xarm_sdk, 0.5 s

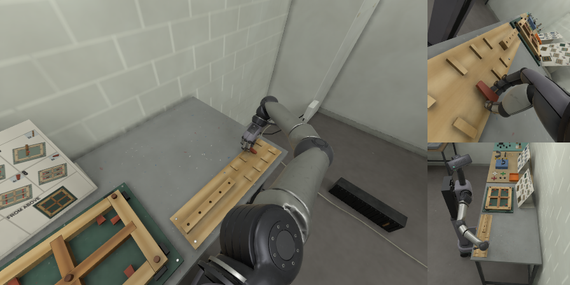R 230 -555 16, 0 0 -100, 22 98 0, 18, tips 13 21 104, 20 50 106, 5 53 105, -9 34 56. Base. Head -56 48. Camera 93 -68 589, 37 -55 -74, -83 -56 0
arm.set_servo_cartesian([230.3, -554.7, 16.5, 179.9, 0.1, 167.2])
arm.set_gripper_position(191)
arm.move_thumb(12.8, 20.7, 104.4)
arm.move_index(20.3, 50.4, 105.6)
arm.move_middle(5.2, 52.5, 105.2)
arm.move_ring(-8.6, 34.2, 55.6)
base.move(0.0, 0.0, 0.0)
head.move(-56.2, 48.1)

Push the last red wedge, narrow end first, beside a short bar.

arm.set_servo_cartesian([230.3, -554.9, 16.2, 179.9, 0.1, 167.2])
arm.set_gripper_position(16)
arm.move_thumb(13.8, 31.7, 102.4)
arm.move_index(18.9, 46.6, 104.4)
arm.move_middle(5.0, 47.6, 103.3)
arm.move_ring(-8.6, 34.2, 51.2)
base.move(0.0, 0.1, 0.0)
